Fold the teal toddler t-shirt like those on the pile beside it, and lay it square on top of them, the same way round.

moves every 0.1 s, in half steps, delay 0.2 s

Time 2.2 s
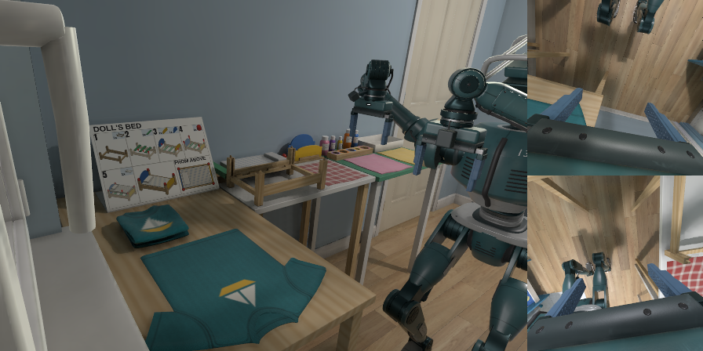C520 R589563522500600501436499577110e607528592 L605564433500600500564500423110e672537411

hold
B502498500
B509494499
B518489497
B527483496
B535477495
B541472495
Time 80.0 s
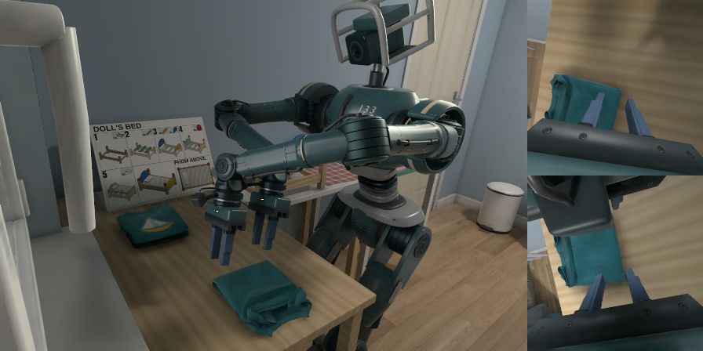C520 R504613435486593466443521579038e474548517 L479613418491595469442520579038e547535402

R505520498 L505518498503500503500
R508522497503500503500 L503520497503500503500
R508522497503500503500 L503524497503500503500
R505524498505500504500 L505526498505500504500
R503526499505500504500 L505528498
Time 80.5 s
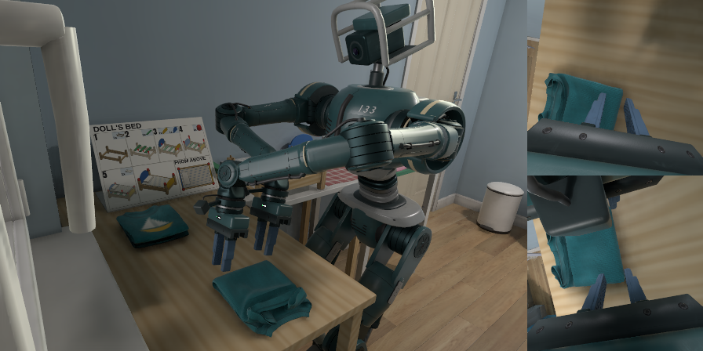C520 R505618435485594468442518580033e476550515 L480618417489595471442518580033e549537401

R503526499 L502526496504500502500
R501526498 L501526498
R501524498 L501522498
R500520500 L500520500
R500518500 L500518500
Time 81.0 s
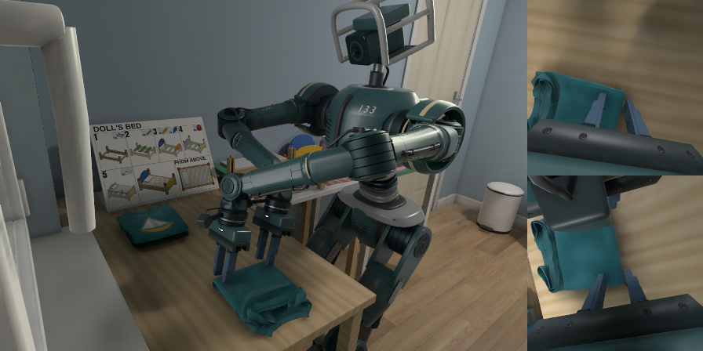C520 R506625434483594471442514580033e478553511 L481625416487596474442514580033e550541399

R500516500 L500518500
hold
hold
hold
R501504498502500501497 L503504499500500500497
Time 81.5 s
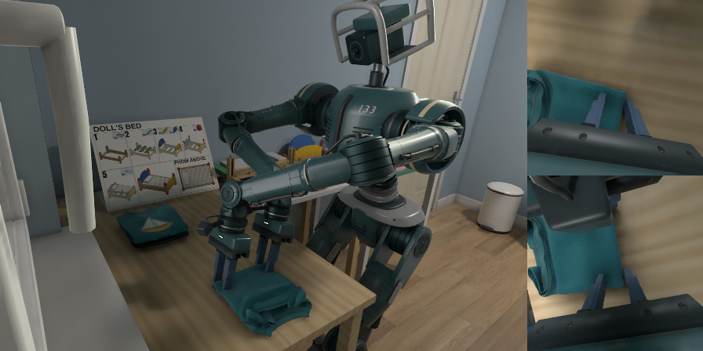C520 R506629434483594471442514580033e478556511 L481629417487596474442514580033e549544400

L503504497e501496498
R501504498500500500497 L502504494500500500497e500494500
R502504496 L502504496
R502504496503500499497 L503504497500500500497
R503504497
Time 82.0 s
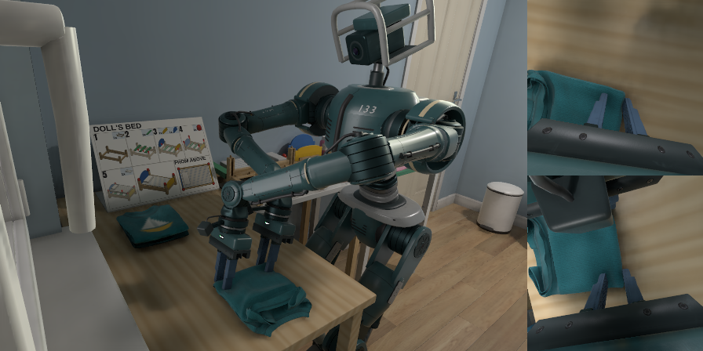C520 R506629434482594471442514580028e479556511 L481628416487596474442514580028e549543400

R503504499500500500497 L503506497502500501497
R503504497 L504506495
R503504497500500500497 L504506495501502498497
R503504497
R502504496502500501497 L502506496500500500497
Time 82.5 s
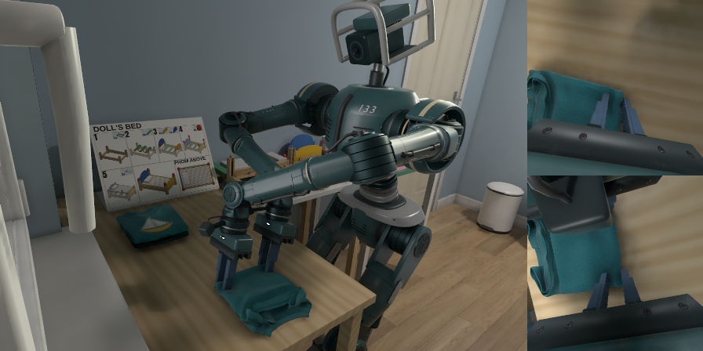C520 R507629433483594471442514580022e479556510 L482628415486596474442513580023e550543399

R503504497 L503506497
R503506497501498498497 L504506495500500500497
R503506497501498498500 L504506495501500498500
R501506498500500500497 L502506496501500498497
L502506496
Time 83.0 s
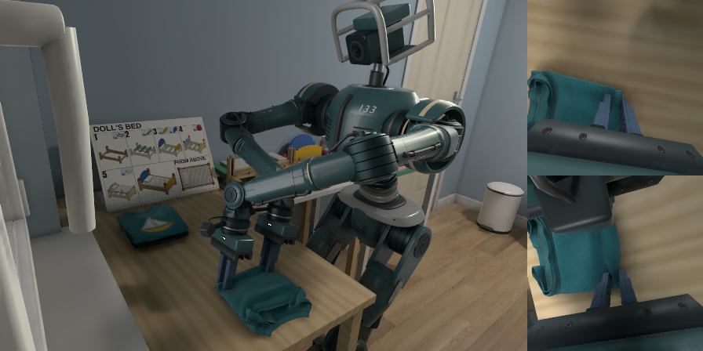C520 R507629432482594471442514580015e479556509 L482628415486595474442514580017e550542398

R500506500503500499497
hold
hold
R500506500500500500494 L502506496500500500492
R500504500500500500494 L502506496500500500492
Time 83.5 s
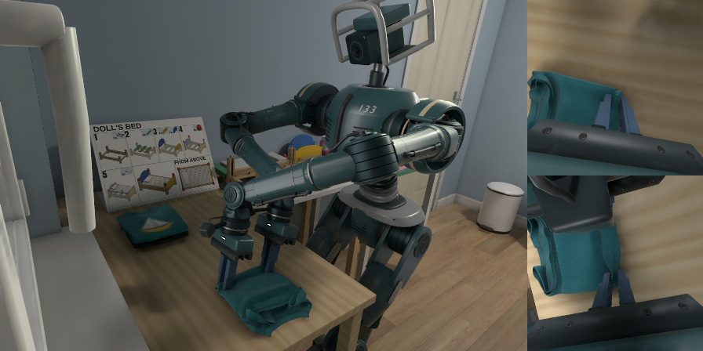C520 R507629432483594471442514580012e480556509 L483628415487596474442514580015e550542398

R500506500
L502506496
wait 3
R503494499502500501500 L502496494
R503484497504500502500 L503484493502500501500
R503478497 L502478494
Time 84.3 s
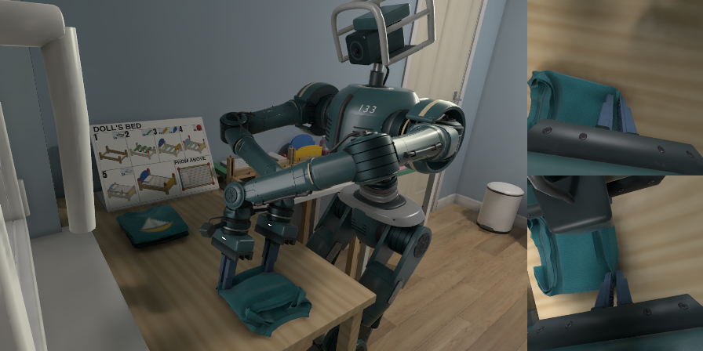C520 R508629432483594471442514580007e480556509 L483628414486596474442514580009e551542398

R502474496502500501500 L502474496502500501500
R503472497502500501500 L501472498502500501500
R504472495504500502500 L502470496503500503500
R504470495 L504470495
R502468494502500501500 L504468495504500502500
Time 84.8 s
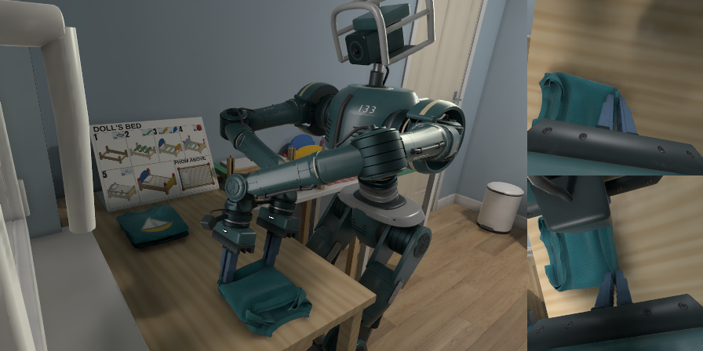C520 R508622431481594473442512580006e480552507 L484622413486596476442512581008e553539396

R502466496503500503500 L503468497504500502500
R504464495 L502464494505500504500
R505462493503500503500 L504462495505500504500
R505460493504500502500 L505462493505500504500
R504460495506500502500e507482488 L502460494507500505500
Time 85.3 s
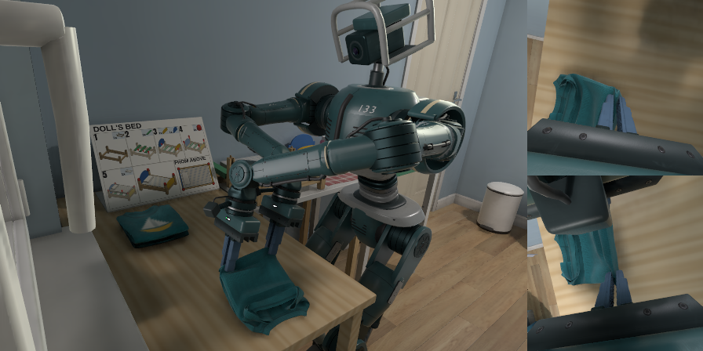C520 R509613430480595475441509581006e481547505 L485613412483596479442507581008e557535393

R502458496505500504500e506484490 L502458494507500505500
R503458497505500504500e506478492 L502456496507500503500e511484494
R503456499 L501456498506500502500e518480492
R499456502504502502500 L500456500505500504500e515478495
R497452503506502502500 L497452503505500504500e515478495
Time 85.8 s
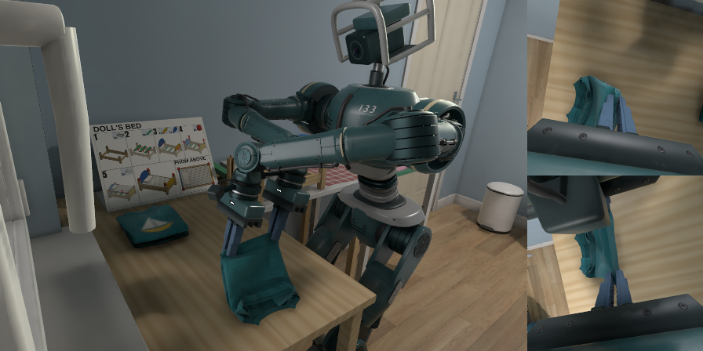C520 R510602428477595479441504581006e482542502 L485602411480597485441501581008e563530389

R495454507505500504500 L493452508507500505500
R492454510503500503500 L492454510507500505500
R489456511504500502500 L490456509505500504500
R488456513504500502500 L489458511505500504500
R488460513503500503500 L488462513506500502500
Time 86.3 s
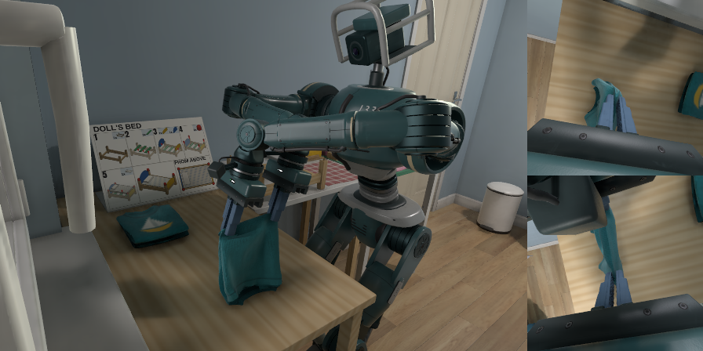C520 R509590430475595482441500581006e483534503 L484590412475596489442494581008e566525388

R488466514503500503500 L488464514506500502500
R488470514504500502500 L488468514505500504500
R488472514503500503500 L488474514
R487476516503500503500 L487476516503500503500
R484480517503500503500 L483478519502500505500
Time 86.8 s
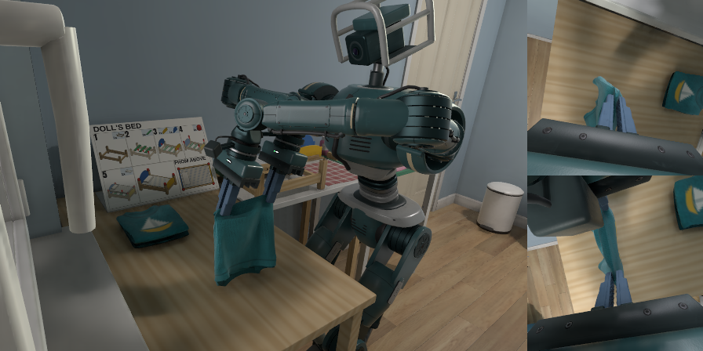C520 R505580434473595484441497581006e482529506 L481580416473596494442489581008e566522389

R482480518 L483480519502500505500
R483482519503500503500 L483482519503500503500
R483484521 L483484521503500503500
R483486521 L481486520503500503500
R483486519501500503500 L481488520503500503500
